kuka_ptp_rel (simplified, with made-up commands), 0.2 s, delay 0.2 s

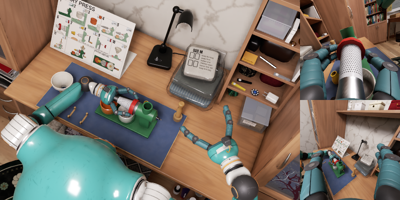R joints 12 65 72 136 122 -65 80, 311 -285 515, 66 75 -7, 74 -64 20, 126, tips 0 -75 146, 12 74 147, -12 74 147. L joints 35 29 -12 91 117 -68 -9, 461 37 136, 1 -100 0, -94 0 -34, 64, tips 0 44 145, 12 -37 146, -12 -38 146. Torso joints 437. Base. Camera -273 -296 1442, 51 18 -84, 44 -89 8

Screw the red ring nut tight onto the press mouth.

L: PTP_REL {A1 -0.52, A2 -2.60, A3 2.76, A4 0.23, A5 -2.74, A6 -2.53, A7 -24.17}
L: GRIP(49.0)
